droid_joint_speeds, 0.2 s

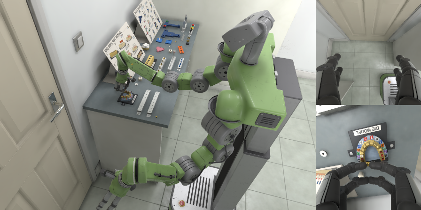R joints 4 41 17 55 129 135 46, 678 -243 59, 11 -3 -99, 18 98 0, 4, tips 18 -10 131, 18 10 131, -18 6 129, -18 -6 129. L joints 47 -11 72 79 127 165 162, 443 459 181, 46 0 -89, 0 -100 0, 126, tips 18 74 147, 18 -74 147, -18 -74 147, -18 74 147. Torso joints 623. Base. Camera 191 809 1085, 16 -68 -71, -97 -26 3

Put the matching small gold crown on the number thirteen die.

[0.01, 0.01, -0.04, -0.01, 0.05, -0.07, 0.05, 1.00, 0.000, 0.000, 0.000, 0.000, 0.000, 0.000, 0.000, 0.000, 0.000, 0.000, 0.000, 0.000, 0.00, 0.00, 0.00, 0.00, 0.00, 0.00, 0.00, 0.00, 0.000, 0.000, 0.000, 0.000, 0.000, 0.000, 0.000, 0.000, 0.000, 0.000, 0.000, 0.000, 0.000, 0.000, 0.000, 0.00]
